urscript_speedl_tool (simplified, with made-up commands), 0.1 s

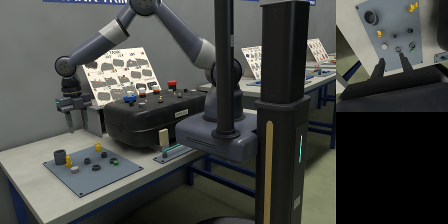R -346 281 904, 1 100 1, 74 -1 67, 43. Base. Camera 447, -2 26 96, 100 7 0

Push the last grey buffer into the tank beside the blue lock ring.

speedl(in_tool([0.012, -0.107, 0.205, 0.00, 0.00, 0.00]), a=5)
rq_move(156)
set_base([0.000, 0.000, 0.00])
